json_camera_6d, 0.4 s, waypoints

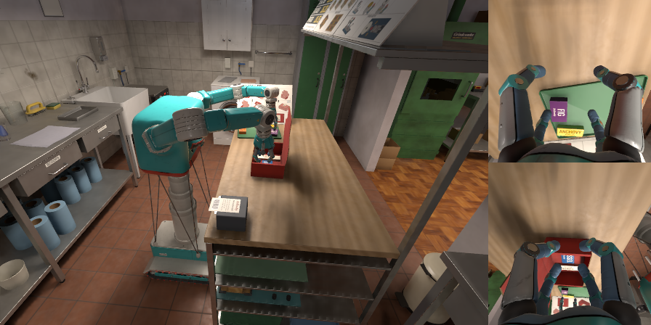R 88 -25 1027, 8 70 71, -63 -52 58, 43, tips 0 -28 124, 28 0 123, 0 28 123, -28 0 123. L 157 -231 1493, -2 86 51, -82 28 -50, 93, tips 0 53 123, 53 0 123, 0 -53 123, -54 0 123. Base. Camera 688, 3 -85 -52
{"right": {"position": [0.088, -0.025, 1.027], "rotation": [-0.772, 0.492, -0.403, -0.631, -0.516, 0.579], "gripper": 0.043, "thumb": [0.000, -0.028, 0.124], "index": [0.028, 0.000, 0.123], "middle": [0.000, 0.028, 0.123], "ring": [-0.028, 0.000, 0.123]}, "left": {"position": [0.157, -0.231, 1.493], "rotation": [0.575, 0.432, -0.695, -0.818, 0.281, -0.502], "gripper": 0.093, "thumb": [0.000, 0.053, 0.123], "index": [0.053, 0.000, 0.123], "middle": [0.000, -0.053, 0.123], "ring": [-0.054, 0.000, 0.123]}, "base": [0.000, 0.000, 0.000]}

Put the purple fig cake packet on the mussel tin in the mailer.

{"right": {"position": [0.088, -0.025, 1.027], "rotation": [-0.772, 0.492, -0.402, -0.631, -0.517, 0.579], "gripper": 0.043, "thumb": [0.000, -0.028, 0.124], "index": [0.029, 0.000, 0.123], "middle": [0.000, 0.028, 0.124], "ring": [-0.028, 0.000, 0.124]}, "left": {"position": [0.211, -0.264, 1.614], "rotation": [0.540, 0.452, -0.710, -0.842, 0.266, -0.470], "gripper": 0.094, "thumb": [0.000, 0.054, 0.123], "index": [0.054, 0.000, 0.123], "middle": [0.000, -0.054, 0.123], "ring": [-0.054, 0.000, 0.123]}, "base": [0.000, 0.000, 0.000]}
